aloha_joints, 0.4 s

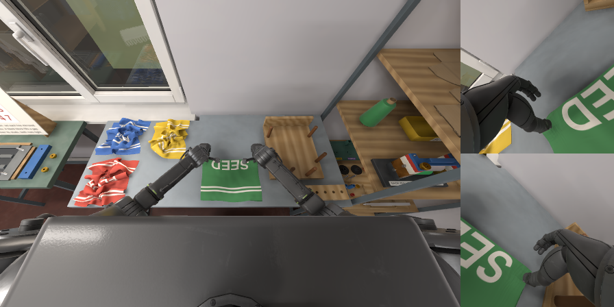R joints 9 19 -38 89 -4 -56 43, 480 -122 54, 0 0 -100, 100 1 0, 46, tips 13 10 105, 20 69 105, 6 69 105, -9 34 56, -18 32 50. L joints 14 22 -45 87 -2 -56 50, 484 117 51, 0 0 -100, -100 1 0, 46, tips 12 -10 105, 20 -69 105, 5 -69 105, -8 -34 55, -18 -33 50. Torso joints 851. Base. Head 0 62. Camera 118 0 762, 47 0 -88, 0 -100 0
[0.236, 0.377, -0.779, 1.525, -0.043, -0.976, 0.865, 0.58, 0.012, -0.010, 0.105, 0.020, -0.069, 0.105, 0.005, -0.069, 0.105, -0.008, -0.034, 0.055, -0.018, -0.033, 0.050, 0.163, 0.335, -0.664, 1.556, -0.064, -0.972, 0.756, 0.58, 0.013, 0.010, 0.105, 0.020, 0.069, 0.105, 0.006, 0.069, 0.105, -0.009, 0.034, 0.056, -0.018, 0.032, 0.050, 0.851, 0.000, 0.000, 0.000, 0.001, 1.081]

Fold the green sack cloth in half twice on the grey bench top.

[0.302, 0.452, -0.861, 1.585, 0.162, -0.905, 0.629, 0.58, 0.013, -0.009, 0.104, 0.019, -0.069, 0.105, 0.006, -0.068, 0.105, -0.008, -0.034, 0.055, -0.017, -0.033, 0.049, 0.157, 0.450, -0.750, 1.693, 0.111, -0.926, 0.558, 0.58, 0.012, 0.010, 0.105, 0.020, 0.069, 0.106, 0.005, 0.069, 0.105, -0.009, 0.034, 0.055, -0.018, 0.032, 0.050, 0.851, 0.000, 0.000, 0.000, 0.001, 1.081]
